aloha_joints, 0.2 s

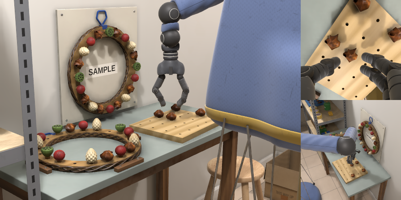R joints 104 49 -122 116 -69 -1 -65, 652 -314 102, -2 -2 -100, -78 -63 3, 44, tips 0 -34 176, 15 32 178, -15 32 178. Torso joints 731. Base. Camera -429 1027 546, 65 -72 -25, -74 -67 0
[1.810, 0.857, -2.125, 2.024, -1.202, -0.011, -1.133, 0.29, 0.000, -0.034, 0.176, 0.015, 0.032, 0.178, -0.015, 0.032, 0.178, 0.731, 0.000, 0.000, 0.000]

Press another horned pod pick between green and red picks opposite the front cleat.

[1.788, 0.848, -2.127, 2.012, -1.189, -0.026, -1.134, 0.29, 0.000, -0.035, 0.177, 0.015, 0.032, 0.178, -0.015, 0.032, 0.178, 0.731, 0.000, 0.000, 0.000]
